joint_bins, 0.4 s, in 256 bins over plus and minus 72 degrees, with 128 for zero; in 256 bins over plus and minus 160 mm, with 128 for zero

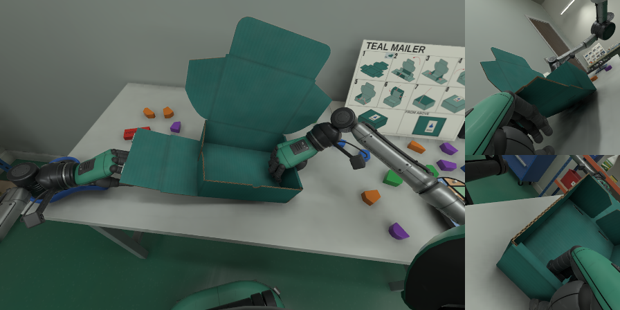R joints 15 53 -14 103 92 -81 -75, 402 -243 23, 2 8 -100, -3 100 8, 4, tips 16 36 124, 22 57 124, 5 54 123, -13 52 120, -27 55 109. L joints 20 37 -16 85 122 -78 -89, 448 142 66, 3 -72 -69, -4 69 -72, 11, tips 14 -34 124, 22 -60 126, 4 -59 125, -12 -59 121, -28 -60 109. Torso joints 242. Base. Head -13 44. Camera 133 -18 508, 61 -16 -78, -22 -97 3

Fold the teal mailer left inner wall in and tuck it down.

146 127 106 140 94 117 155 0 128 131 127 128 127 128 128 128 128 128 128 128 128 128 128 130 129 127 128 127 125 129 65 128 131 128 127 124 128 128 121 128 128 123 128 128 123 128 128 128 128 128 128 128
